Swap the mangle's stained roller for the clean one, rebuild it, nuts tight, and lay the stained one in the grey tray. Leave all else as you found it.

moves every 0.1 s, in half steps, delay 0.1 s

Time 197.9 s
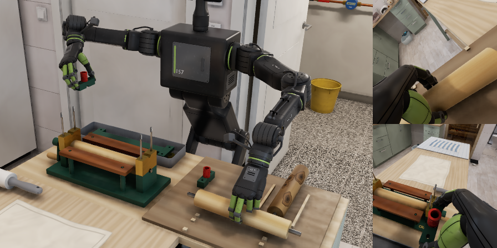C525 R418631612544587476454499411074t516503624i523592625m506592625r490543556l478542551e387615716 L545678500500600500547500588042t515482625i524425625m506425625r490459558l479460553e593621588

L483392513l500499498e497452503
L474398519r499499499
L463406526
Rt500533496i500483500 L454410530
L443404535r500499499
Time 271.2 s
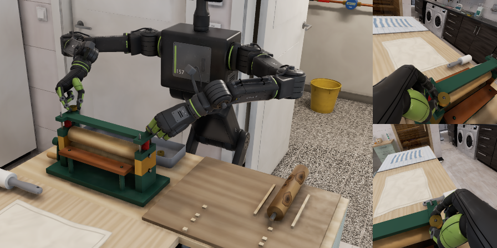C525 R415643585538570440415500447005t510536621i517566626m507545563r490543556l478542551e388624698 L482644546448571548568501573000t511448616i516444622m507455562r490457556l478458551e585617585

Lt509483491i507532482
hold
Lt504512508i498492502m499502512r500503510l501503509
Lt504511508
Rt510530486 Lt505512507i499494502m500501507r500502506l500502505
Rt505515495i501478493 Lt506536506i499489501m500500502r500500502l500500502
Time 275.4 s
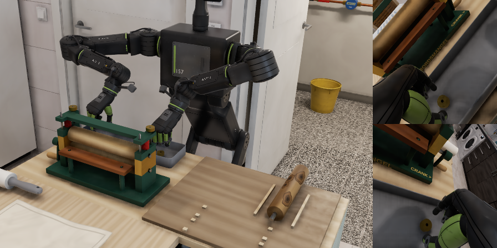C525 R426685628500600500428500431026t515518624i515575626m506543574r490540566l479539559e388626697 L484686599500600500571500571027t515482624i515425625m506456574r490460566l479461559e563605584

R502530500 L502526501
R500530500t500505500i500494500 L500526502498502500500t500496500i500504500
R502520500t500504500i500494500 L500518502t500496500i500504500
R502508501t500504500i500494500 L502508501i500504500
R502500501500500502500t500504500i500494500 Lt500497500i500504500
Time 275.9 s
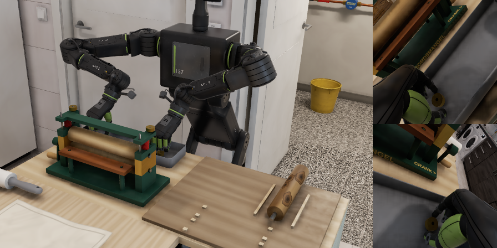C525 R426691628501600500428500431015t515525624i515567626m506543574r490540566l479539559e388630696 L484691599500600499571500570020t515478624i515430625m506456574r490460566l479461559e561608584

Rt500504500i501494500 Lt500497500i500504500
Rt500504500i501493500 Lt500497500i500504500
Rt500502499i501496499 Lt500497500i500504500
Rt501507498i501493497m500500499r500500499l500500499 Lt500497500i500504500
Rt501513497i501489496m500500497r500500497l500500497 Lt500497500i500504500
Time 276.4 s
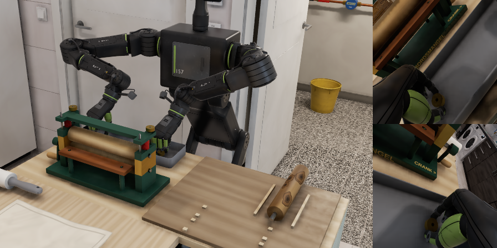C525 R426691628500600500428500431012t515526624i516563626m506543574r490540566l479539559e388630696 L484691599500600499571500570014t515474624i515435625m506456574r490460566l479461559e561608584

Rt501514496i501488496l501500497 Lt500501500i499500500
Rm500500497r500500497 Lt500496499i500504498m500500499
Rm500500497r500500497l501501498 Lt500491498i501509497m500500497r500500497l500500497
Rt501513497i502487496m500500497l501501498 Lt501487497i502512496l501500497
Rm500500497r500500497l500500498 Lm500500497r500500497
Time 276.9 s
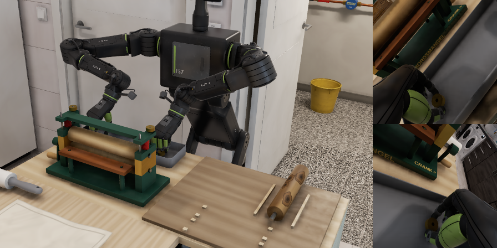C525 R426691628500600500428500431010t515528624i515563625m507544569r490540561l479540555e388630696 L484691599500600499571500570011t515473624i515437625m506456572r490460564l479461557e561608584

Rm500500497r500501497l500500498 Lm500500497r500500497l501499497
Lm500500497
R502496501m500500497r500501497l500501498 L502496501m500500497r500500497
R502492501 L502494501m500500497r500500497l500500498
R502476500m500500497r500501498 L502478501
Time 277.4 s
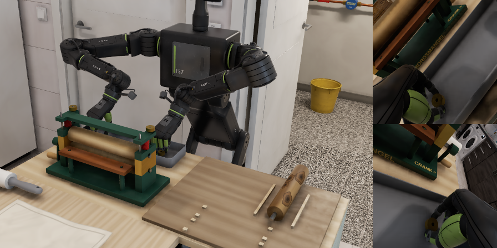C525 R426691628500600500428500431010t515528624i515563625m507544565r490541557l479540552e388629696 L484691599500600499571500570011t516473624i515437625m507456568r490460560l479460554e562608584

R502456500 L502454501m500500497r500499497l500500498
R502434500m500501498r500501499l500501499 L501432498e514446513
R501420496e496460501 L500418494m500500497l500499498
R497414488 L499412486
R495414479 L498416476m500499498r499499499
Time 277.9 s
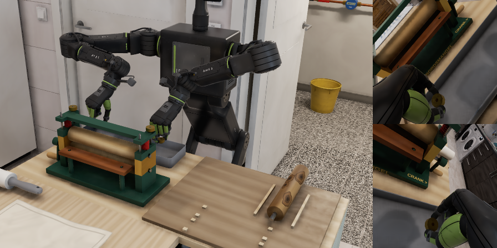C525 R425673626500600500428500431011t515528624i515563625m507545563r490542556l478541551e388621696 L483673597500600499571501570011t516473624i515437625m507456564r490459557l479459551e566595587

R492418469500502500500 L495418462500502500500
R490420461 L494418452500504500500
R485414450500504500500e511458468 L492412442r500498499l500499500
R481402441500504500500e517454459 L489402433500504500500
R480402437500504500500e520454456 L488404429
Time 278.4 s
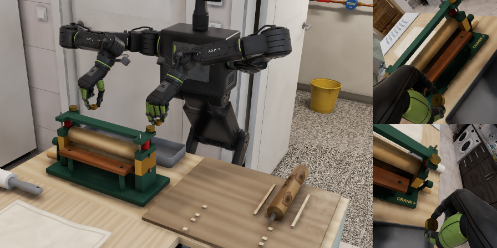C525 R421650614500600500426500433011t515528624i515563625m507545563r490542556l478541551e390611689 L481650583500600500573500568012t516473624i515437625m507455563r490457556l478458551e574586592

R483412438500504500500 L489414431500504500500
R480428437500504500500 L488432429498504500500
R476444430500504500500 L489448422498506500500e485502498
R474462420499506502500 L487466415e475510492
R473478416499506502500 L485482409498506500500e468520485
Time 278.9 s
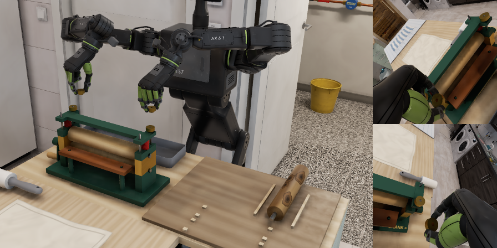C525 R415633595501600501423501436011t515528624i515563625m507545563r490542556l478541551e397603675 L478633562500600500576500565012t516473624i515437625m507455563r490457556l478458551e571586592

R472490414498506500500 L485492405498506500500e459528483
R472500412498506500500 L484496403498506500500e451532485
R473504424499506502500 L485500417e451530487
R480506445499504502500 L491504438499504502500e460526489
R488514468 L495510462
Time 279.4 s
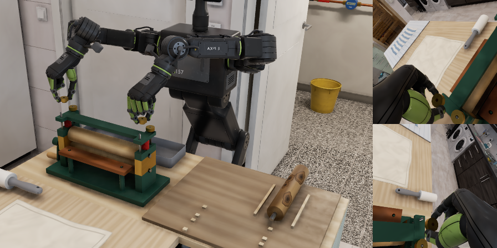C525 R408632573500600501421501439011t515528624i515563625m507545563r490542556l478541551e407602661 L474633539500600500579500561012t516473624i515437625m507455563r490457556l478458551e560593588

R495524487 L498520484
R500520498 L500520498
R500510502
L502500501
hold
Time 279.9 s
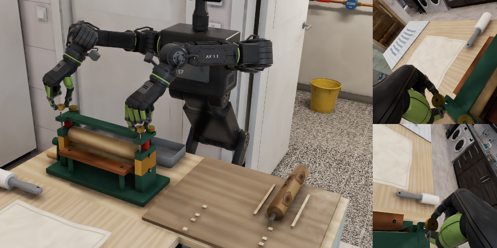C525 R407637571500600501420500439011t515528624i515563625m507545563r490542556l478541551e407604659 L473637536499600499579501561012t516473624i515437625m507455563r490457556l478458551e559595587

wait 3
L501498504
R501498504
hold
hold
Rt502513497i502488497r500501499
R500500502 L501500504500500498500
R499504502502500501500 L500502506
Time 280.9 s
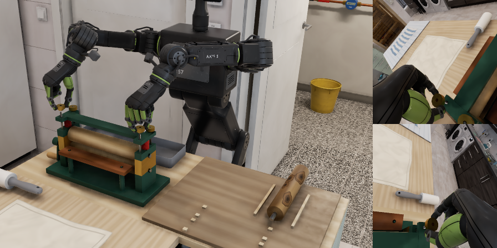C525 R407637571500600500420500440011t515528624i515563626m507545563r490543556l478541551e407604660 L473637536500600499579501561012t516473624i515437625m507455563r490457556l478458551e559595587

R499506502 L500502506498500499500
R500504502 L499502504t500488497i502510497
L500502502
R501500504 L501502504
R501502504 L503502503
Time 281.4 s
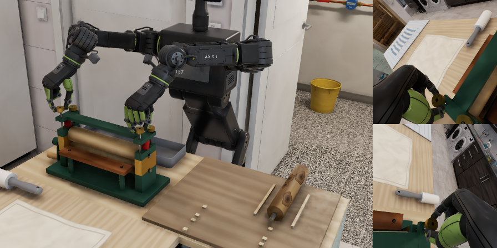C525 R406638571499600502420500440011t516528624i515563626m507545563r490543556l478541551e407605659 L473639536501600498579501561011t515473624i516437625m507455563r490457556l478458551e559596587

R502504501 L503504503
R502504501 L500506502
R502506501 L500504502
R500504502
hold
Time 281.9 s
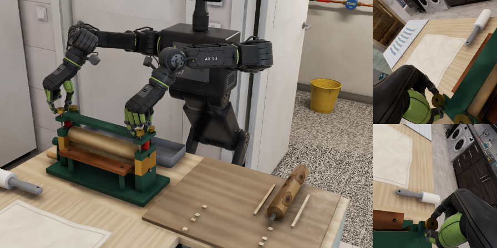C525 R406640571499600502420500440011t516528624i515563626m507545563r490543556l478541551e407606659 L473640537501600498579500561011t515473624i516437625m507455563r490457556l478458551e559596587

hold
hold
R501504504498500499500t501506498i501493498 L502504501t500494499i500505499
R501508506496500499500t501500500i500499500 L502510501500500498500t499500500i500501500
R501506504t500498500i500502500 Lt500502500i500498500
